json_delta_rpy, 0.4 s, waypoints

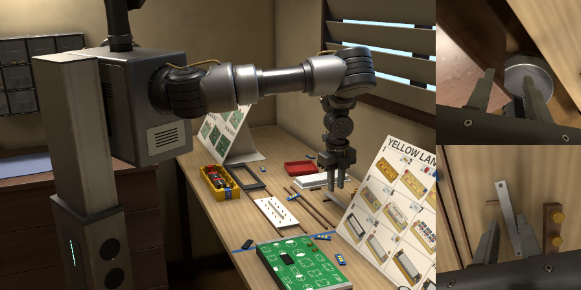R 537 -358 830, 7 5 -100, 94 -33 5, 24. L 369 304 881, 0 0 -100, 21 -98 0, 37. Base. Camera -565 -1069 1415, 62 71 -32, 74 -67 -6

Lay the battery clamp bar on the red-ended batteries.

{"right": {"position": {"x": 1.2, "y": 0.1, "z": -35.9}, "rotation": {"roll": 0.4, "pitch": 0.1, "yaw": 0.0}}, "left": {"position": {"x": 0.1, "y": -0.1, "z": 0.0}}}
